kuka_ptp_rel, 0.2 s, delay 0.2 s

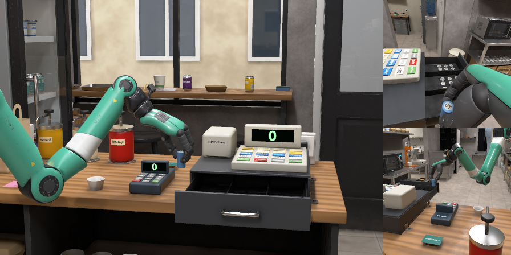R joints -52 24 113 -32 -103 71, 542 428 148, 18 37 -91, 89 -46 -1, 19, tips 21 38 153, 30 78 155, 6 77 154. Camera 899 -1209 519, -19 97 -17, 98 19 0

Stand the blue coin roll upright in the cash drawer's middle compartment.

PTP_REL {A1 3.84, A2 2.34, A3 -4.89, A4 0.62, A5 2.60, A6 1.36}
GRIP(3.8)
